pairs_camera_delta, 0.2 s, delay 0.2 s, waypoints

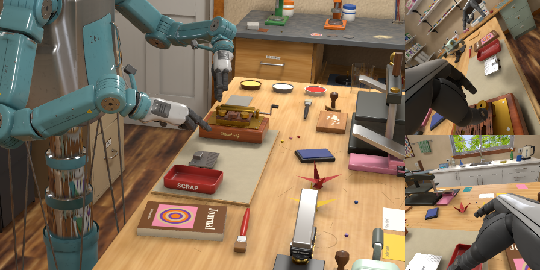R -41 -22 1625, 32 37 87, 92 11 -38, 72, tips 15 -12 123, 16 106 124, 6 44 75. L 47 -116 2009, -6 99 16, -13 -17 98, 21, tips 15 -22 124, 16 -71 126, 6 -43 74. Base. Camera 755, 2 -93 -36

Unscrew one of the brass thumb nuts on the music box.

R: position x=+0 y=+0 z=+0 grip=-1 thumb thumb_x=+0 thumb_y=+0 thumb_z=+0 index index_x=+0 index_y=+0 index_z=+0 middle middle_x=+0 middle_y=-1 middle_z=+1 | L: position x=+2 y=+3 z=-4 rotation rx=+4.1 ry=+8.1 rz=+1.2 grip=-1 thumb thumb_x=+0 thumb_y=+0 thumb_z=+0 index index_x=+0 index_y=+0 index_z=+0 middle middle_x=+0 middle_y=+0 middle_z=+0 | base forward=+0 left=+0 turn_left=+0.0
